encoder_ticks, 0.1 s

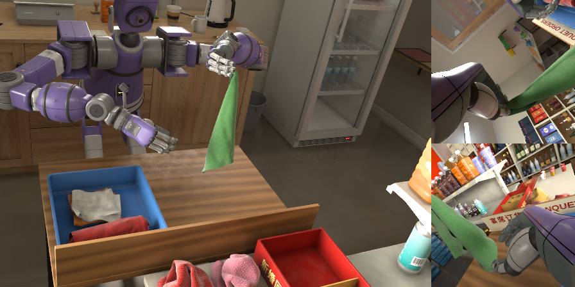R joints 114 48 -81 110 78 -25 81, 555 22 221, -11 89 -44, 99 13 1, 35, tips 15 22 124, 21 71 125, 4 72 126, -13 72 122. L joints 130 71 -68 127 49 -36 -36, 570 184 437, 99 13 4, -14 99 0, 0, tips 14 -41 125, 20 -51 126, 4 -46 125, -12 -47 121. Torso joints 340. Base. Camera 1634 -404 927, -75 41 -52, 39 91 16
3341,2598,1130,3294,2938,1761,2968,35,15,22,124,21,71,125,4,72,126,-13,72,122,3526,2851,1273,3491,2601,1637,1635,0,14,-41,125,20,-51,126,4,-46,125,-12,-47,121,340,0,0,2048

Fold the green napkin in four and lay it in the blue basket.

3341,2598,1130,3294,2937,1761,2968,35,15,21,124,21,71,125,4,73,126,-12,72,121,3490,2849,1288,3511,2492,1634,1695,0,17,-61,117,20,-39,121,5,-42,122,-12,-48,121,340,0,0,2048
